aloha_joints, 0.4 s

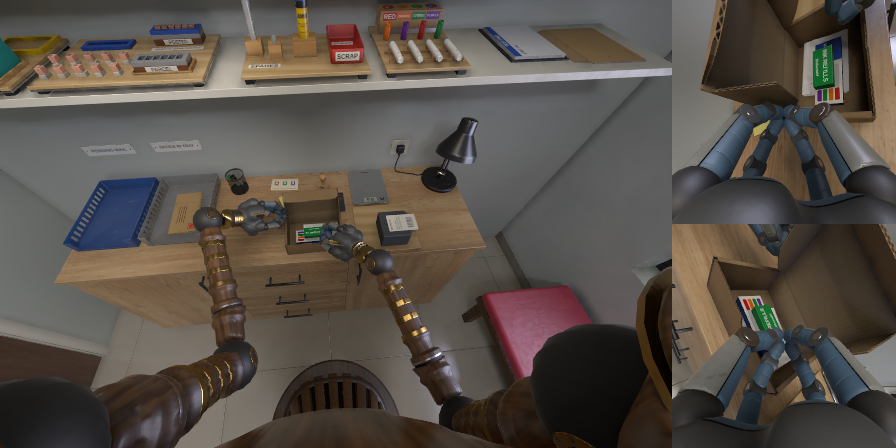R joints -33 -12 17 107 33 -36 57, 649 -20 927, 73 52 -44, 58 -82 0, 9, tips 0 -14 180, 13 0 179, 0 14 180, -11 -1 178. L joints -18 11 34 93 44 -84 21, 726 154 947, 46 -67 -59, -82 -57 1, 6, tips 0 12 179, 12 -1 179, 0 -13 180, -13 0 179. Torso joints 521. Base. Head -5 55. Camera 103 -6 1755, 57 -5 -82, -9 -100 0
[-0.313, 0.194, 0.592, 1.626, 0.775, -1.458, 0.364, 0.03, 0.000, 0.012, 0.179, 0.012, -0.001, 0.179, 0.000, -0.013, 0.180, -0.013, 0.000, 0.179, -0.576, -0.206, 0.305, 1.863, 0.577, -0.637, 0.988, 0.04, 0.000, -0.014, 0.180, 0.013, 0.000, 0.179, 0.000, 0.014, 0.180, -0.011, -0.001, 0.178, 0.521, 0.000, 0.000, 0.000, -0.087, 0.960]

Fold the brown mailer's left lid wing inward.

[-0.514, 0.057, 0.493, 1.764, 0.447, -1.031, 0.972, 0.03, 0.000, 0.013, 0.179, 0.013, 0.000, 0.179, 0.000, -0.013, 0.179, -0.013, 0.000, 0.179, -0.585, -0.209, 0.311, 1.828, 0.624, -0.597, 0.943, 0.02, 0.000, -0.012, 0.179, 0.012, 0.000, 0.179, 0.000, 0.012, 0.179, -0.054, -0.003, 0.189, 0.520, 0.000, 0.000, 0.000, -0.087, 0.960]
